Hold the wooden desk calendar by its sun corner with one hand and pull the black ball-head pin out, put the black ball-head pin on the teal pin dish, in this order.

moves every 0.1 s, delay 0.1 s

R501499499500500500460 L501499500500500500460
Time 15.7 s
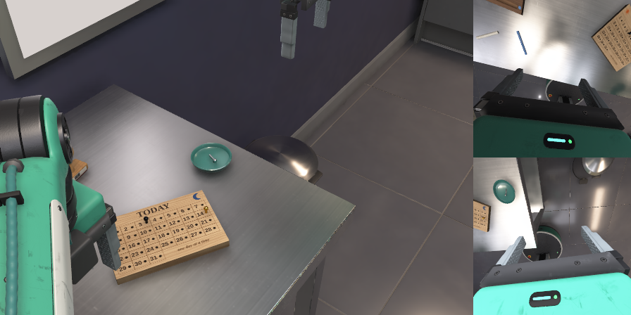C542 R531615449499600501554500584110e622573466 L459621326501600500554500584110e487578238

R497501495501499502460 L501501506501501499460
R489503489501497504460 L500504516503502498460
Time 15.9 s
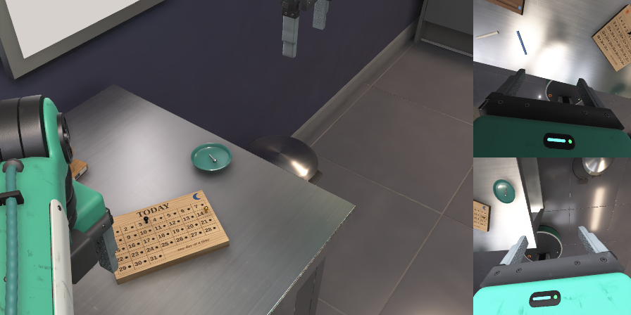C542 R530615448498600501553500585078e622574466 L459622327501600500554499584080e487579238

R480506481502495506460 L498508528504503497460
R473509474502493507460 L496512538505504496460
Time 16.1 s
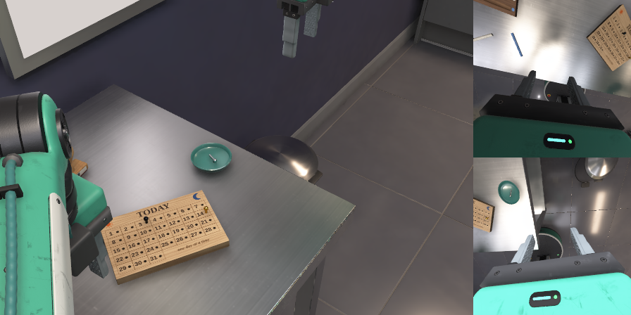C542 R526616445494600502550501586066e619574465 L459623332504600503556496583041e486580243

R468512469502493508460 L496515545506505495460
R465513465503493509478 L496516550507505495500
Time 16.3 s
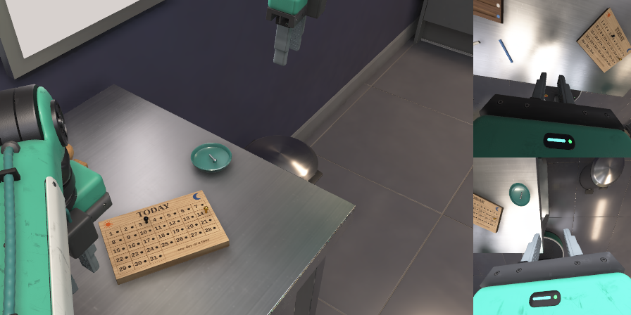C542 R517620436487599504544503590023e614576463 L457628345509599508559488580000e484582251

R464513464503492509500 L496518551507505496500e496511544
R464514463503492509500 L496519552507505496500e498511548
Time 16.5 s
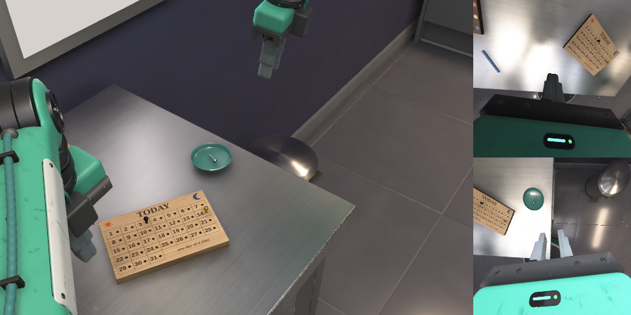C542 R511622430482598505540503592022e608577461 L456631353512599511561484578000e483585260

R464515464503493509500 L495520551507505496500
R464515465502493509500 L496521550507505496500
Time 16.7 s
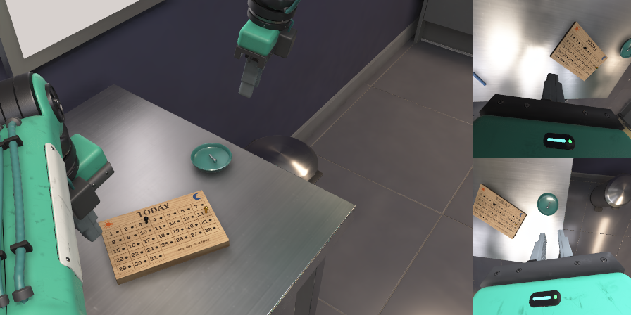C542 R503625423476597506535503594022e601579458 L455635364516597515563478574000e483587270

R464516465502492509500 L496525549507505496500
R464517464503492510500 L496528548507505495500
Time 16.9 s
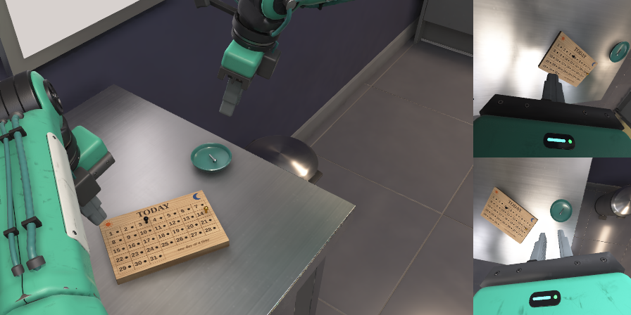C542 R492630413468594505527504596022e595581454 L454642378522596520565470570000e484591280

R465518465503493510500 L497529540506504496500
R465519465503493509500 L499530531506504497500
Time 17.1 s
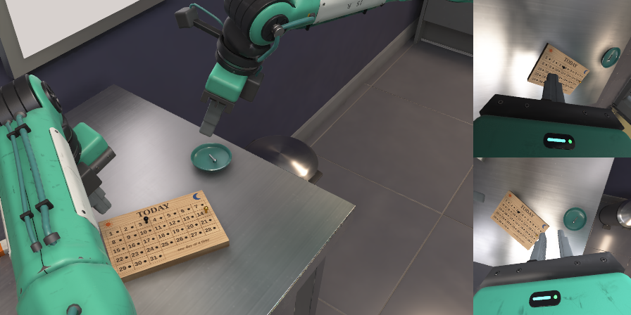C542 R487633407462592506523504597022e589584450 L453647384525594523566466567000e487595291

R466522466503492509500 L500525519505504497500
R467525466503492510500 L500519509505503497500
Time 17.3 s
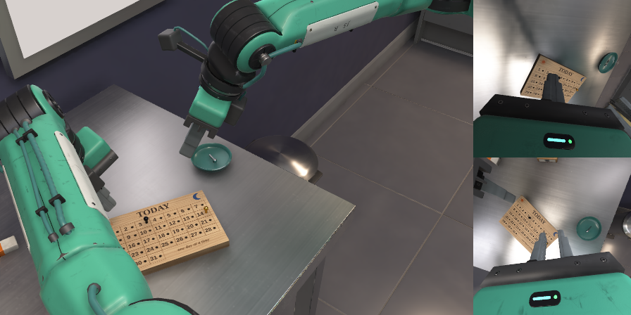C542 R477639398455589505516503599022e583587445 L453654389529592526567461563000e489599297

R472526472502493509500 L500511503
R478527478502493508500 L501504500
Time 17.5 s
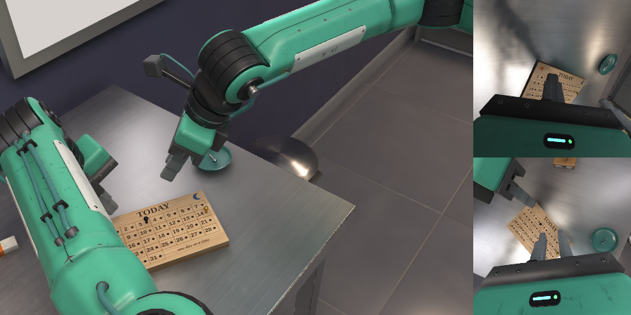C542 R472644393451587504512502599022e579591441 L453656390530591527567459562000e490601298

R487523487502494508500
R494519493502495507500 L502499499500500500500
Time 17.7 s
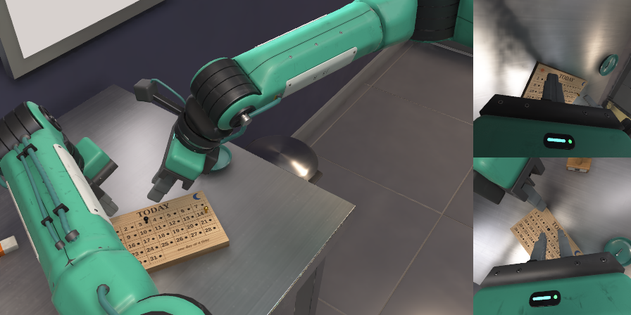C542 R469649390446584503507501600022e578594438 L453656390530591527567459562000e490601298

R499511498501497504500
R500503500
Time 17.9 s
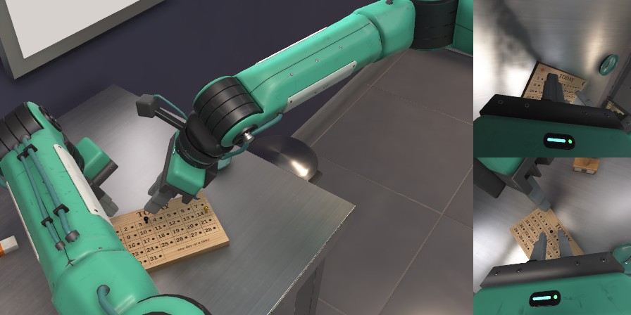C542 R468652389443582502504500600022e578596438 L453656390530591527567459562000e490601298

hold
hold
hold
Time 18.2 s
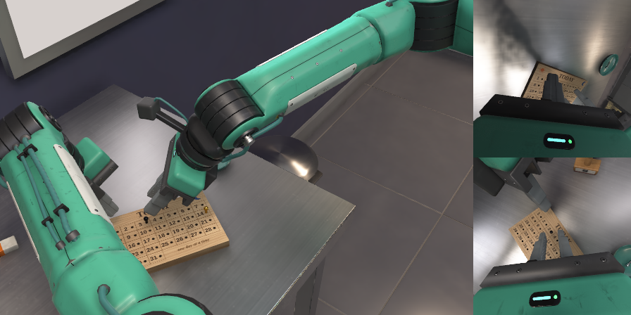C542 R468652389443582502504500600022e578597439 L453656390530591527567459562000e490601298

hold
L502498500
R502499500 L503497499
hold
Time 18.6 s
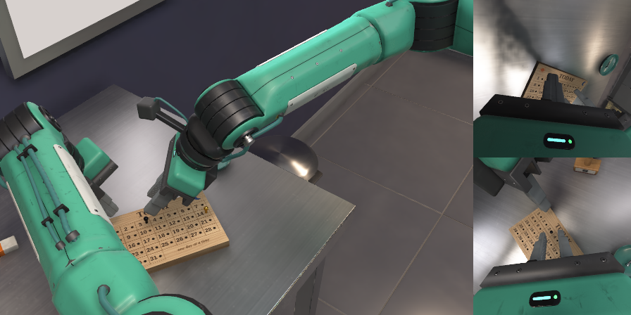C542 R468652389443582502504500600022e578597439 L453656390530591527567459562000e490601298

R502498500
hold
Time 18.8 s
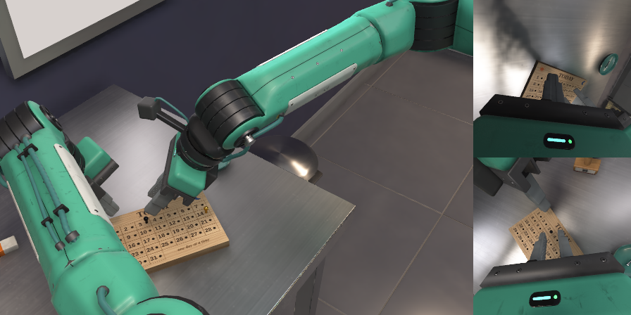C542 R468652389443582502504500600022e578597439 L453656390530591527567459562000e490601297

hold
R496502499 L501505500
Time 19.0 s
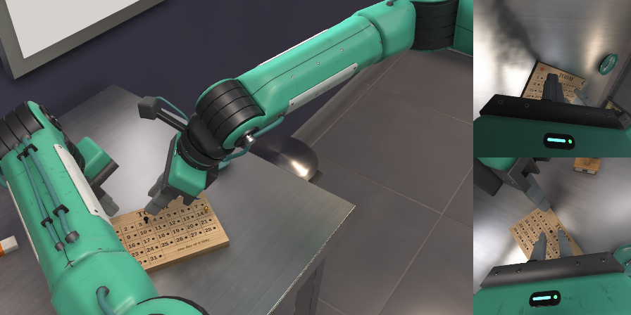C542 R468652389443582502504500600022e578596439 L453656390530591527567459562000e490601297

R491504498 L500512500
R491509498 L500515500e504504510
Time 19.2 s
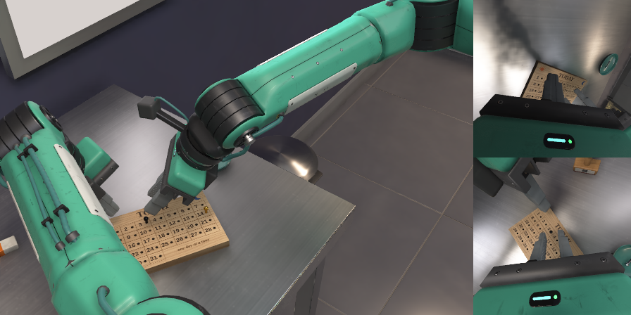C542 R467653389443582502504500600022e577597437 L453658390530591527567459562000e490602298

R493512498 L500512499
R497513499 L501508499
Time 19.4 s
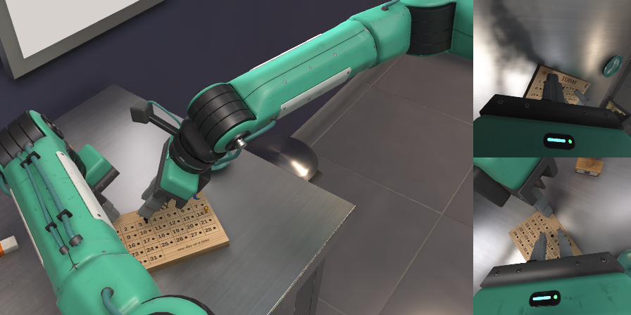C542 R464656389443582502504501600022e576599436 L453662390530591527567459562000e491603299

R499511500 L502506499
R501508500 L502504500
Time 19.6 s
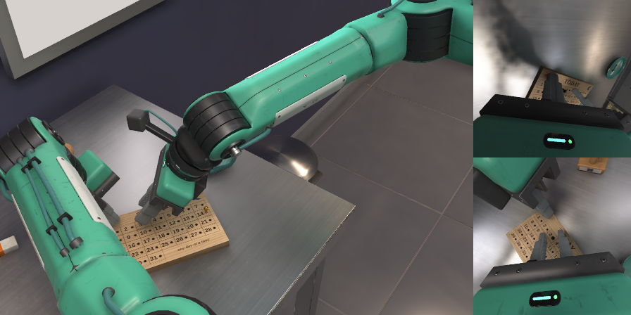C542 R464658389443582502504500600022e575600435 L453663390530591528567459562000e491603299

R501506500 L502506500
L502507500
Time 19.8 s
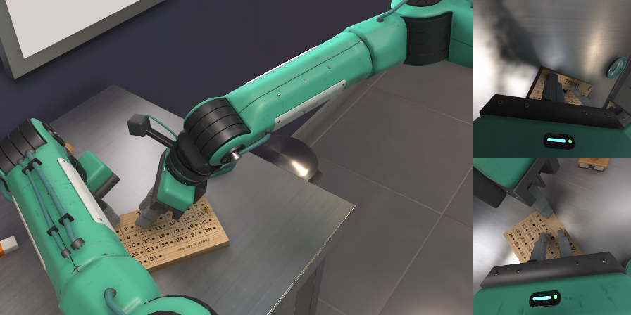C542 R464660389443582502504500600022e575601435 L453663390530591528567459562000e491603299

R500501500
hold
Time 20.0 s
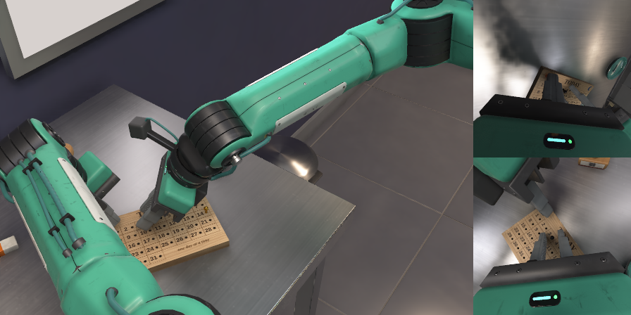C542 R464660389443582502504500600022e575601435 L453663390530591528567459562000e491603299

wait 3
R500499500
hold
hold
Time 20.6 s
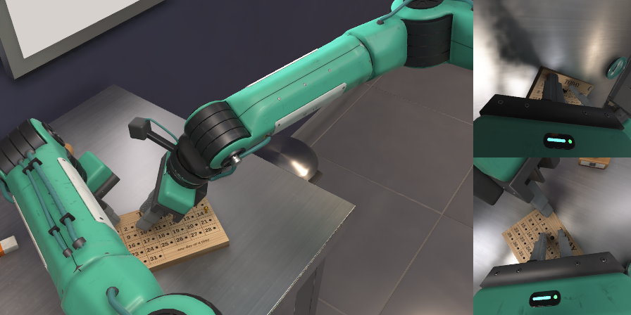C542 R464660389443582502504500600022e575601434 L453663390530591528567459562000e491603300

R500499500500500500478
hold
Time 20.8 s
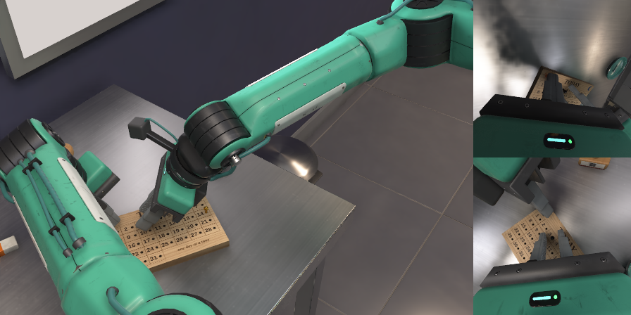C542 R464660389443582502504500600007e575601434 L453663390530591528567459562000e491603300

hold
hold
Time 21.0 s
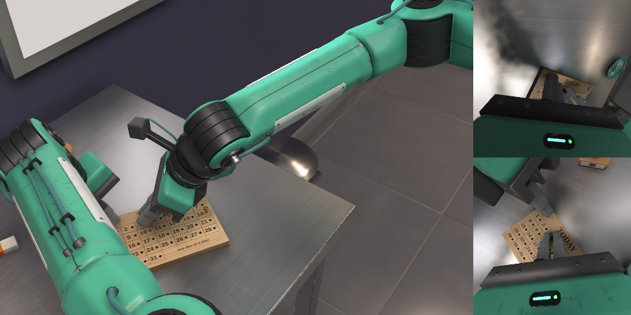C542 R464660389443582502504500600006e575601434 L453663390530591528567459562000e491603300

hold
R500497500
R500494500
R500490500
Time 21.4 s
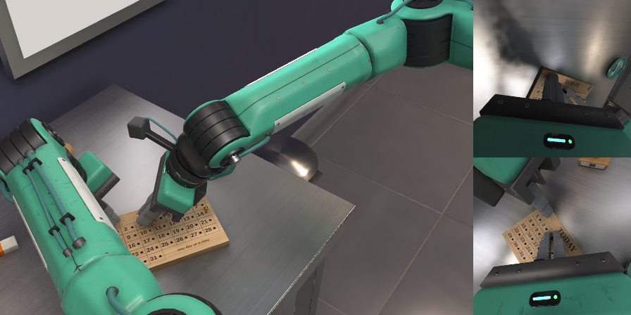C542 R464659389443582502504500600006e575601434 L453663390530591528567459562000e491603300

R500487500
R501484500
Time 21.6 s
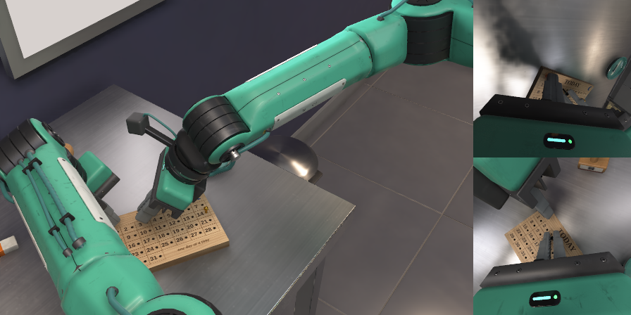C542 R464657389443582502504500600006e575599435 L453663390530591528567459562000e491603300

R501482500
R500487501
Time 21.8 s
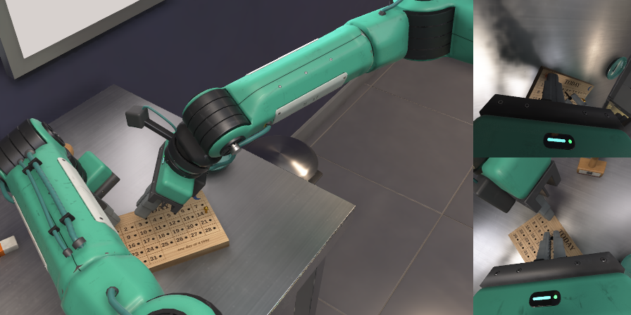C542 R464653388443582502504500600006e575597435 L453663390530591528567459562000e491603300

hold
hold
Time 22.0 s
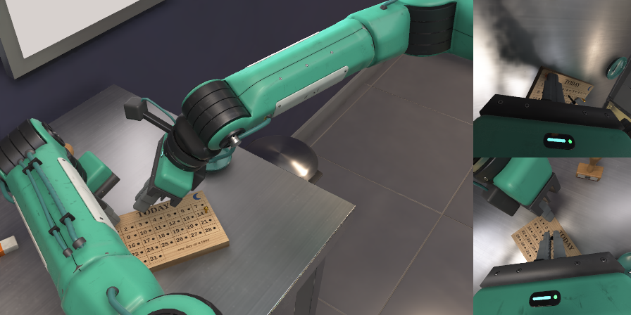C542 R464652389443582502504500600006e575597435 L453663390530591528567459562000e491603300

hold
R501500500
R501500501 L502505500
R504498506499504497500 L502498500
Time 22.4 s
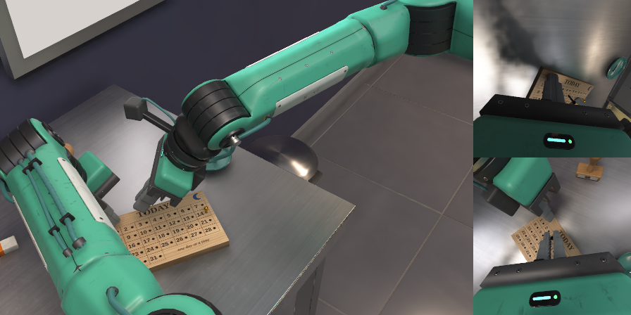C542 R464652389443582502504500600006e575597435 L453663390530591528567459562000e491603300

R508497513498509494500 L502488500
R513495521497512492500 L502471499
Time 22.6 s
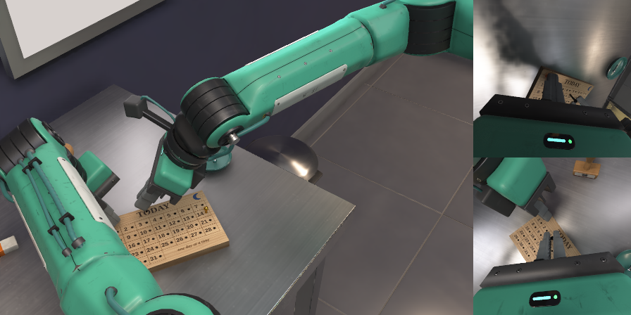C542 R465652393448585505513502599006e575596436 L453660390530591527567459562000e491603299

R517495526496513491500 L502458495500500501540
R519496530496514490500 L501454486
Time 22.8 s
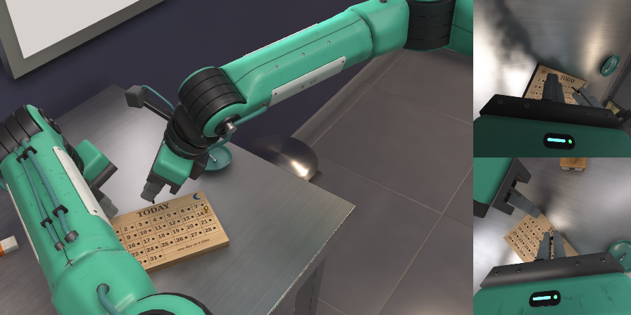C542 R468651397453588507521504598006e577594438 L453653389530592527567460562011e489599297

R520499532496515489500 L499456478e492480478
R519500533496515488500 L497464472e492483475
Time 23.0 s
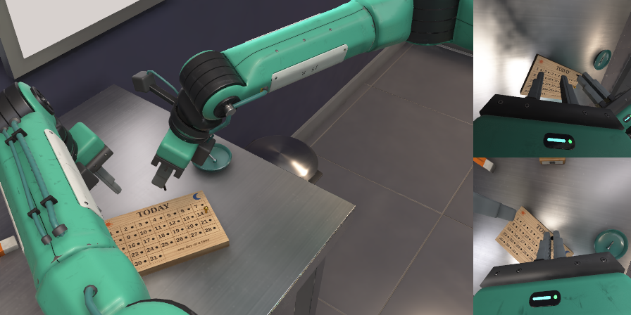C542 R472651404461592509532505595006e578593440 L452643385529592527567460562040e487595291

R519501533495515489500 L497472472e493488479
R519503532495515489500 L499481478
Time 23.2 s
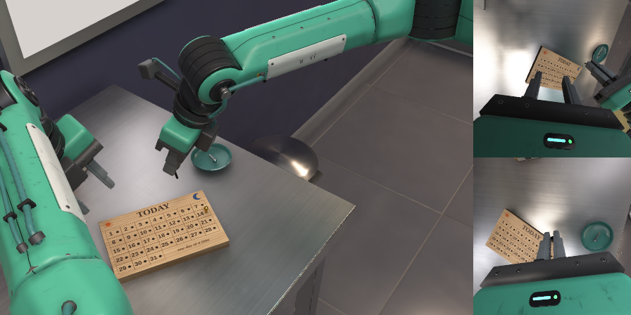C542 R476651411470595509542505590006e580593441 L451637379529592527567460562040e485592284

R520504532496515489500 L500487486
R518505529496514489500 L500493493
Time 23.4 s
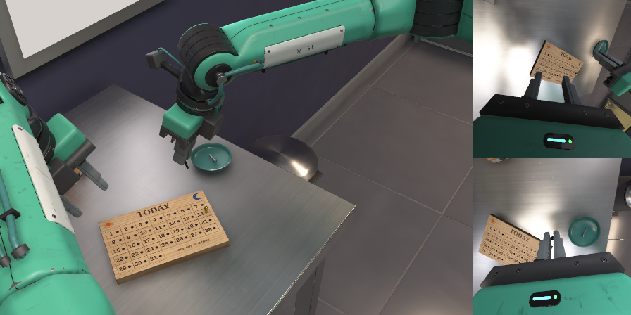C542 R480652418479597509553504585006e581593442 L451634375529592527567460562040e485591281

R515506523497513491500
R512507516497511492500
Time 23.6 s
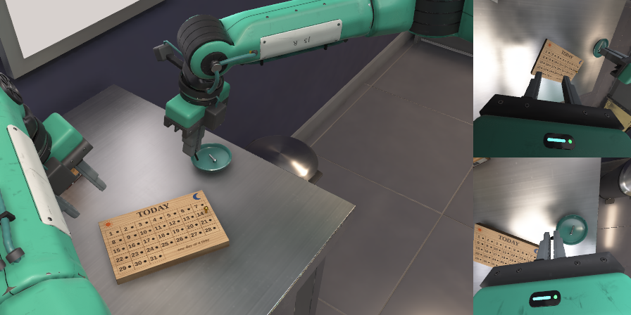C542 R483653424487599508561502579006e581593443 L451634375529592527567460562040e485591281

R508506510498508494500
R504502504499505496500 L502499499
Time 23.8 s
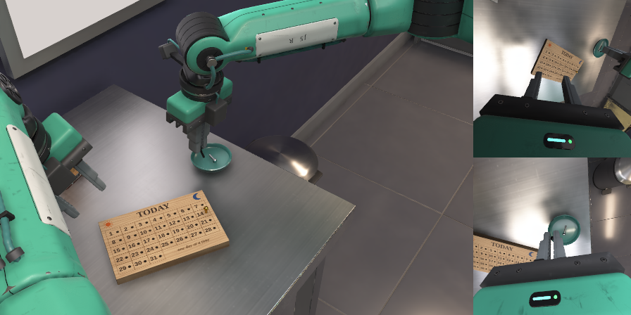C542 R485655426492599506566501575006e581594442 L451634375530592527567460562040e485591281

R502500500
hold
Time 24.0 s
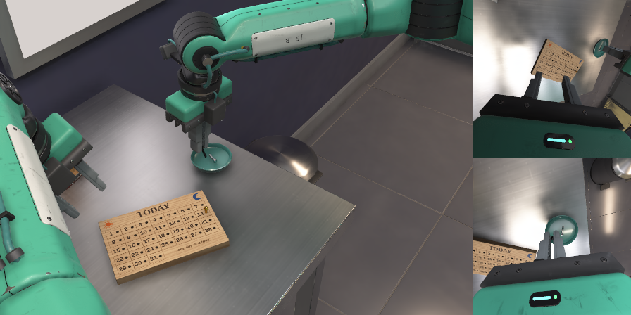C542 R485655426494600506567500574006e580594442 L451634375530592527567460562040e484591281

hold
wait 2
R502499500
